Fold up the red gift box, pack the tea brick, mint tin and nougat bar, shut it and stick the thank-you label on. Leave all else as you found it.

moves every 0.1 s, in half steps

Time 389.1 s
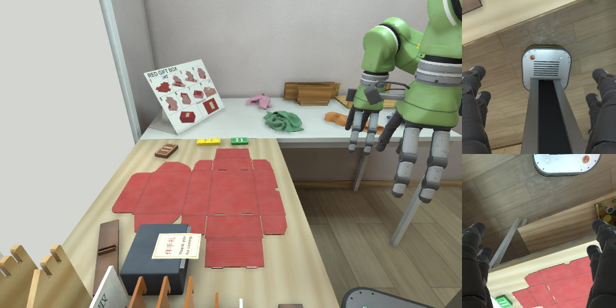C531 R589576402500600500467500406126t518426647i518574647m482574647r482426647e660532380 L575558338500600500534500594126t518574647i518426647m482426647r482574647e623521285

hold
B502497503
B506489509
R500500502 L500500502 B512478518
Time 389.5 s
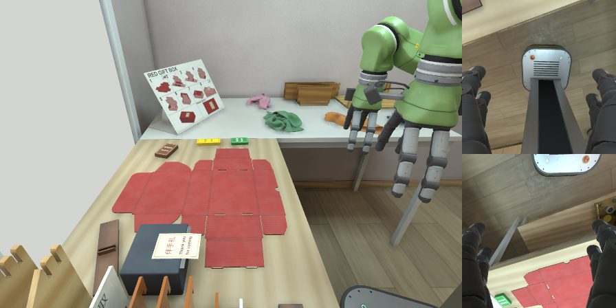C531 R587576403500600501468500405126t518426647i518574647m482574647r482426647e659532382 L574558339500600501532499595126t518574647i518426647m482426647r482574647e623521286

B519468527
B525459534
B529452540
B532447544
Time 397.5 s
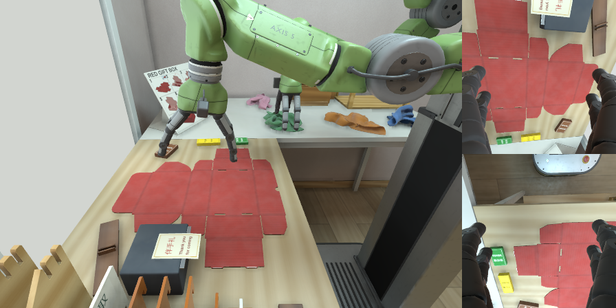C531 R546576440500600500500500400126t518426647i518574647m482574647r482426647e621532443 L481561360485599502401485495126t518574647i518426647m482426647r482574647e565518350

L497492493494510499500
L499496496496506499500
L500496498
hold
hold
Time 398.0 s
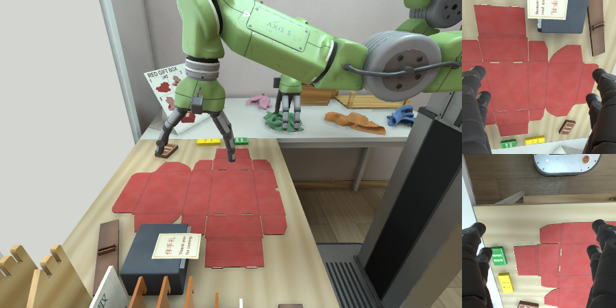C531 R546576440500600500500500400126t518426647i518574647m482574647r482426647e621532443 L481560359486599500401486499126t518574647i518426647m482426647r482574647e564518350

hold
hold
L504498499
hold
L504498499
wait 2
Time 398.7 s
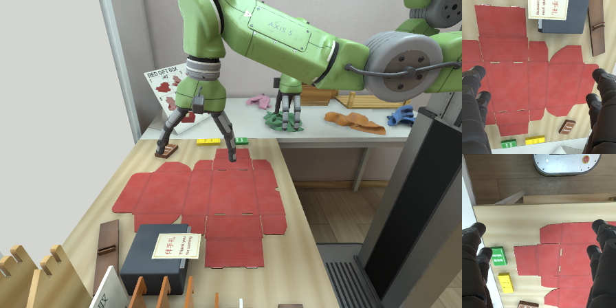C531 R546576440500600500500500400126t518426647i518574647m482574647r482426647e621532443 L481560359486599500401486499126t518574647i518426647m482426647r482574647e564518350

hold
R502500500
R504502503502496500500
R503506505508492501500
R505512507512486502500
R504516511516478503500
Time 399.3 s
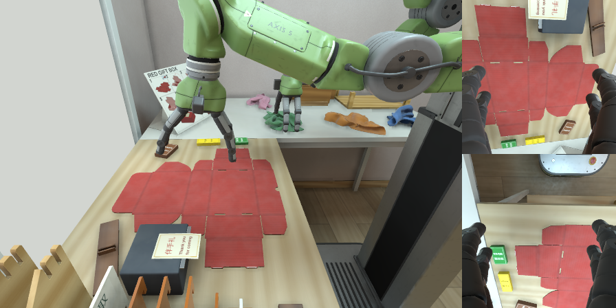C531 R546577441499600504505504400126t518426647i518574647m482574647r482426647e622532444 L481560359486599500401486499126t518574647i518426647m482426647r482574647e564518350

R506518515522472504500
R505520517528466505500
R501520520532458505500
R496518522537450506500
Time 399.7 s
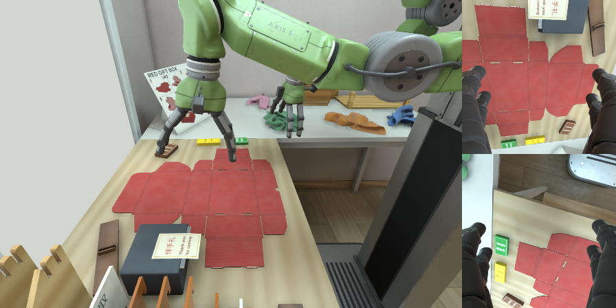C531 R546582446493597523531524408126t518426647i518574647m482574647r482426647e625533446 L481560359486599500401486499126t518574647i518426647m482426647r482574647e564518350

R492514521541444507500
R487508516545438508500e527514529 Le498498500
R480500509549430510500
R474490500553422511500
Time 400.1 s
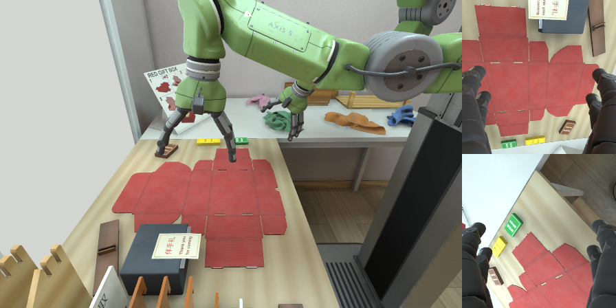C531 R542584450471584546564553444126t518426647i518574647m482574647r482426647e631536452 L481560359486599500401486499126t518574647i518426647m482426647r482574647e564518350

R468482484557416512500
R467474466562408515500
R469466444566402517500
R475460419568396520500
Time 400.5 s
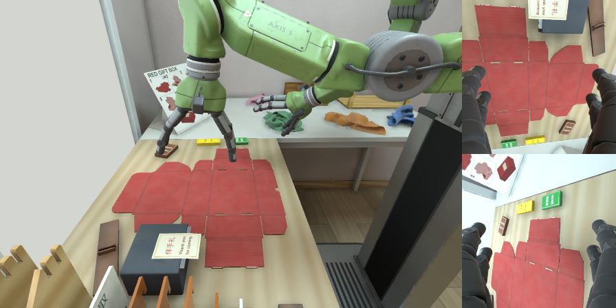C531 R533577443431557545570568522126t518426647i518574647m482574647r482426647e636534464 L481560359486599500401486499126t518574647i518426647m482426647r482574647e564517350

R488454394571392524500
R501448374572394533500
R515444365569400538500
R528440361568406542500
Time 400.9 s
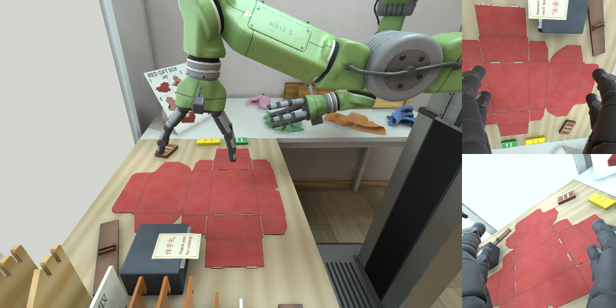C531 R531567420404528506520549585126t518426647i518574647m482574647r482426647e634532479 L481560359486599500401486499126t518574647i518426647m482426647r482574647e564517350

R536436362565416546500
R541438369562424551500
R543444380560432555500
R543454390562440555500
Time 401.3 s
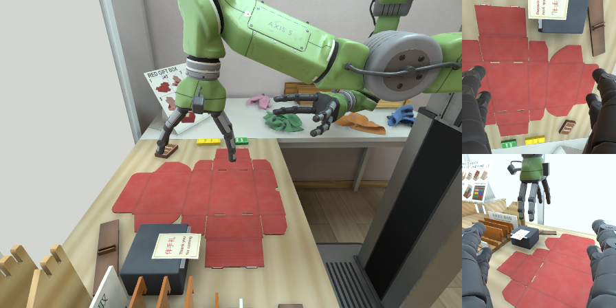C531 R539554390410504456456499590126t518426647i518574647m482574647r482426647e634532481 L481560359486599500401486499126t518574647i518426647m482426647r482574647e564517350

R541468402564446556500 L502498498
R537484415565452556500
R535504429567456556500
R530522444572458555500e512524466
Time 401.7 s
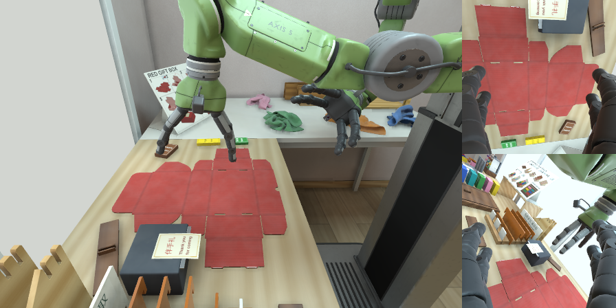C531 R549549368436502423442433546126t518426647i518574647m482574647r482426647e636535476 L481560359486599500401486499126t518574647i518426647m482426647r482574647e564517350

R525538460574460551500e508514465
R522548475577460550500
R517560495581460550500
R515560509580458552500
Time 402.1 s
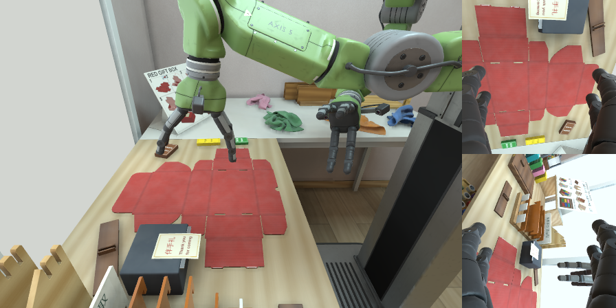C531 R555561362455529415470406484126t518426647i518574647m482574647r482426647e637537470 L481560359486599500401486499126t518574647i518426647m482426647r482574647e564517350

R515556521582454553500
R514550535582452553500
R513542545580450554500e491504492
R511530553580446554500e488508498 Le498500500
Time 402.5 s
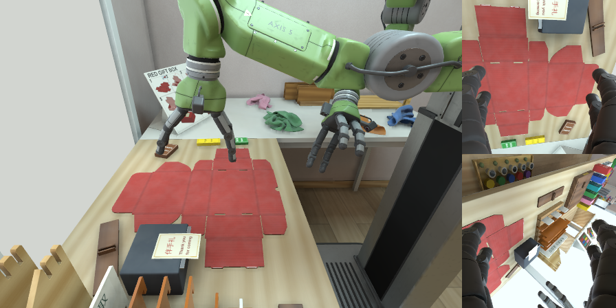C531 R558573369465561429522432430126t518426647i518574647m482574647r482426647e636538467 L481560359486599500401486499126t518574647i518426647m482426647r482574647e564517350

R509516556578444552500e486504500
R504504560575444549500e486498502
R499494563571444547500e485500504 Le500498500
R495486562568448542500e485500504
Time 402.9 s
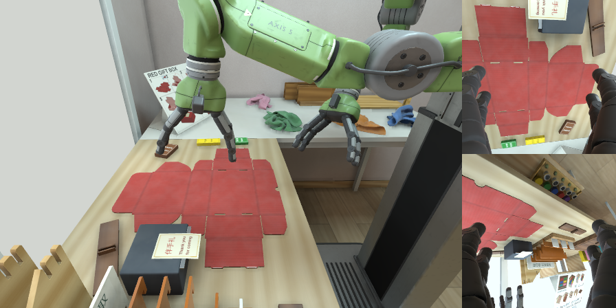C531 R558575383462580454570492429126t518426647i518574647m482574647r482426647e633538468 L481560359486599500401486499126t518574647i518426647m482426647r482574647e564517350

R493480562565452536500e485500504
R492474559562456531500e485502504 Le500498500
R491470555556462528500e486502502
R492468549549468523500
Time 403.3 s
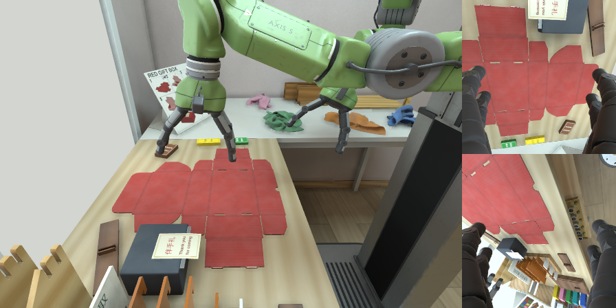C531 R556570397453585478585537462126t518426647i518574647m482574647r482426647e631538469 L481560359486599500401486499126t518574647i518426647m482426647r482574647e564517350

R492470545544474518500
R493472539538478515500
R494474534532482512500
R495478528527486509500
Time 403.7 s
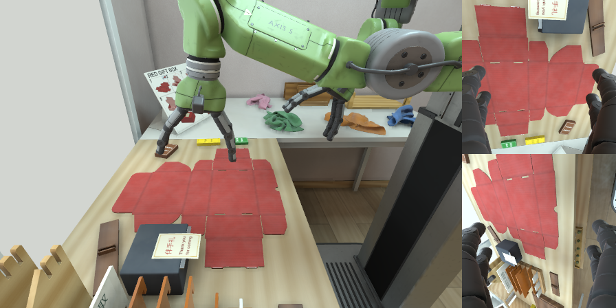C531 R553564407445584493584554491126t518426647i518574647m482574647r482426647e630537470 L481560359486599500401486499126t518574647i518426647m482426647r482574647e564517350

R499484520519490507500
R500488512513494504500
hold
R500498500
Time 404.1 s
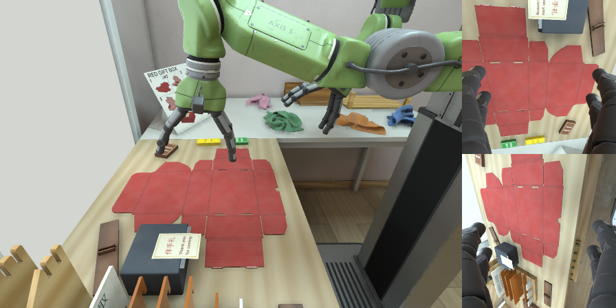C531 R553561410443582499582557501126t518426647i518574647m482574647r482426647e629537470 L481560359486599500401486499126t518574647i518426647m482426647r482574647e564517350

hold
hold
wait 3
R504498499
R507498497
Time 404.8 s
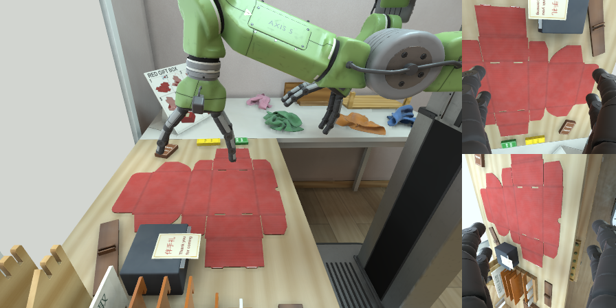C531 R553561410443582499582557501126t518426647i518574647m482574647r482426647e629537470 L481560359486599500401486499126t518574647i518426647m482426647r482574647e564517350

hold
hold
hold
R509512495501500508500t500505500i500495500m500495500r500505500 L500504514500500498500
R518530489500500514500t500511500i500490500m500490500r500510500 L497512532501500496500
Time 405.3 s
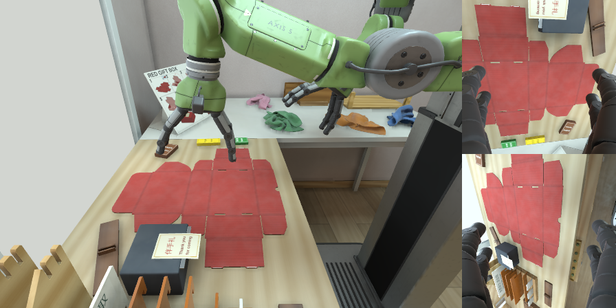C531 R554562409441581499581559501126t518427647i518572647m482572647r482428647e628537472 L481561360487599500401487499126t518574647i518426647m482426647r482574647e564516350

R529554483500500522500t500512500i500489500m500489500r500511500 L491524555499500494500
R536570478499500528500t500509500i500489500m500489500r500511500 L487534577499500492500
R534564477499500528500t500506500i500489500m500489500r500511500 L482538590499500492500
R527548482498500522500t500505500i500489500m500489500r500511500 L484540593502502490500
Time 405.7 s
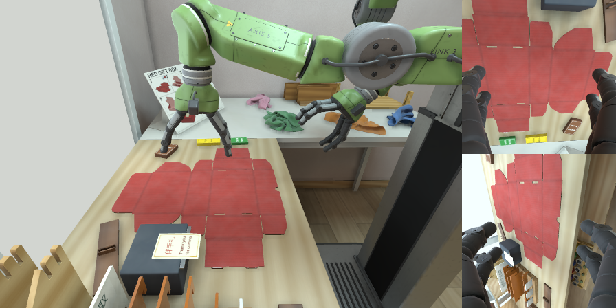C531 R560575405427568500568573501101t518441647i518558647m482558647r482442647e616538481 L478567375493600499400493499126t518574647i518426647m482426647r482574647e557514358

R516528489498498512500t500505500i500489500m500489500r500511500 L485538589502502490500
R509512493499498504500t500506500i500489500m500489500r500511500 L486534581501500492500
Rt500507500i500489500m500489500r500511500 L491524563501500496500
Rt500508500i500489500m500489500r500511500 L495514542502500498500
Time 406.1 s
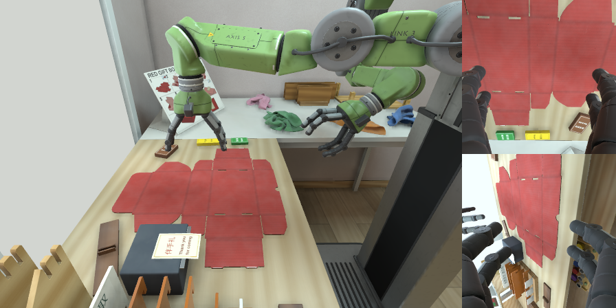C531 R561579404423564499564577501080t518448647i518544647m482544647r482456647e611539481 L475575393500600499400500500126t518574647i518426647m482426647r482574647e548509367

Rt500509500i500489500m500489500r500512500 L499506520
Rt500509500i500488500m500488500r500512500
Rt500509500i500488500m500488500r500512500 L503500496
Rt500510500i500488500m500488500r500511500 L503498496500500500500
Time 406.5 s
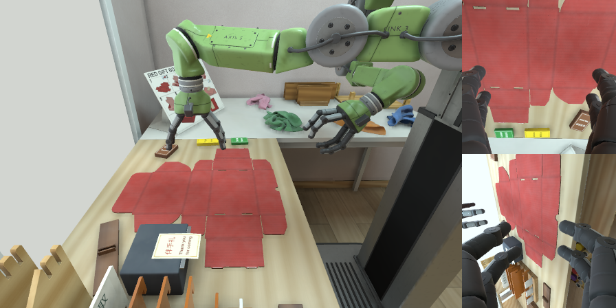C531 R562579404423564499564577501055t518459647i518531647m482531647r482469647e611539481 L474576396500600500400500500126t518574647i518426647m482426647r482574647e547508368

Rt500512500i500494500m500494500r500506500
Rt500512500i500496500m500496500r500504500
Rt500502499i500496499m500496499r500504499
Rt500508497i500485495m500485495r500515495
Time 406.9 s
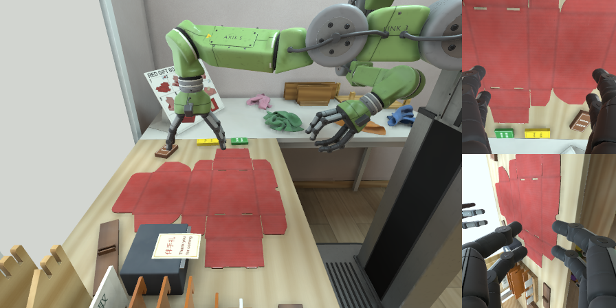C531 R561579404423564499564577501035t518472647i518524647m482523647r482476647e611539481 L474576396500600500400500500126t518574647i518426647m482426647r482574647e547508368

Rt500504500i500499500m500499500r500501500 L502500498
R502508498t500505500i500495499m500495499r500505499e500510498 L502508498e498508500
R502522498t500511497i500489496m500489496r500511496e500524498 L502522498e498524500
R502536498t500501500i500505501m500505501r500495501e500538498 L502536498e498538500
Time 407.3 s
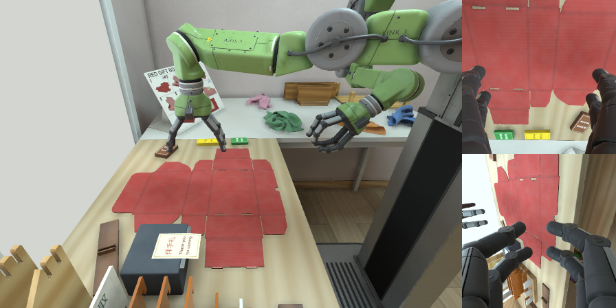C531 R562581404423564499564577501019t518479645i518514644m482514644r482486644e611541481 L475579396500600500400500500126t518574647i518426647m482426647r482574647e547510368

R502548498t500498501e500544498 L500546498e498544500
R502554498e500546498 L502552498e498546500
R500548498e502546498 L502548498e500546500
R502542498e502546498 L502544498e500544500
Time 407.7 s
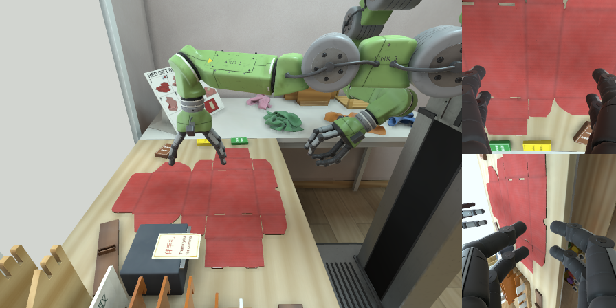C531 R562591404423564499564577501028t518477646i518522646m482522646r482478646e611551481 L474588396500600500400500500126t518574647i518426647m482426647r482574647e546520368

R502542498e500544498 L502542498e500544500
R502542498e500544498 L502540498e500542500
R502536500e500544498 L502536498e500540500
R502526500e500538498 L502526498e500534500
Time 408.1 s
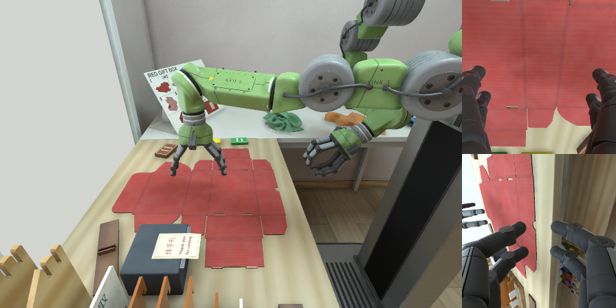C531 R562601404423564499564577501029t518477646i518523646m482523646r482477646e611560481 L474599396500600500400500500126t518574647i518426647m482426647r482574647e546530368

R502512498
hold
hold
hold
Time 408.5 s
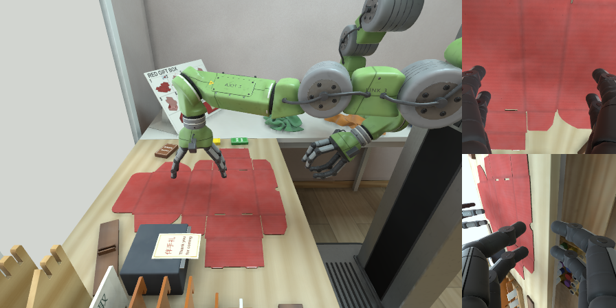C531 R561603404423564499564577501029t518477646i518523646m482523646r482477646e611563481 L474600396500600500400500500126t518574647i518426647m482426647r482574647e546532368

hold
R504510499 L502508498
R508524499 L502520498
R511542498502502500500e493520495 L502534500e498504500
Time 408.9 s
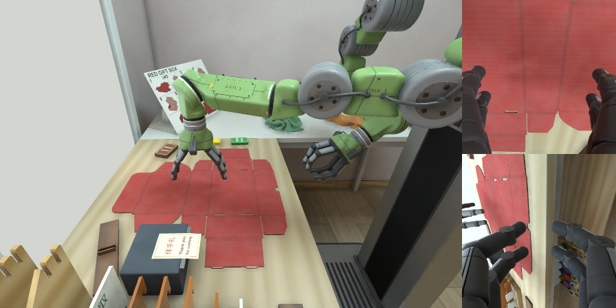C531 R562605404423564499564577501029t518477646i518523646m482523646r482477646e611563481 L475602396500600500400500500126t518574647i518426647m482426647r482574647e546533368

R509554497e497516493 L502544500e493512503
R502552498e499502496 L500546500e491516503
R498540498e502492498 L500544502e491512503
R500526500e504494499 L502536500e491508503
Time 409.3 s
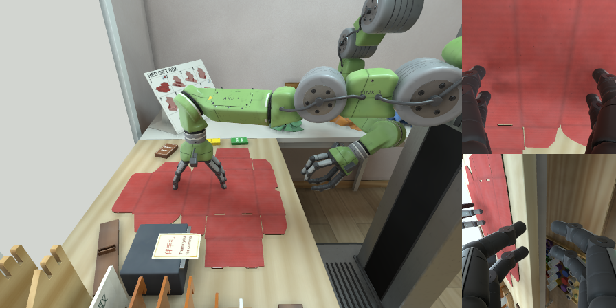C531 R563616404423564500564577501029t518477646i518523646m482523646r482477646e610565480 L474612396501600500400501500126t518574647i518426647m482426647r482574647e545535369

R500512500 L504528499e494506501
Re504500501 L502518498502500500500e494504501
L504512499e496504501
Le496502501
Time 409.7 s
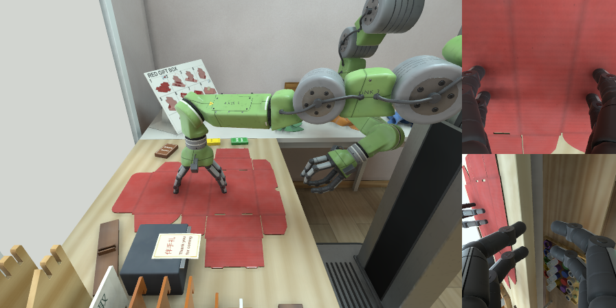C531 R562617404423564500564577501029t518477646i518523646m482523646r482477646e611564479 L474615396500600500400500500126t519574647i518425646m482425646r482574647e544536369

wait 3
Li500502501
Lm500502501
hold
hold
R498500498
hold
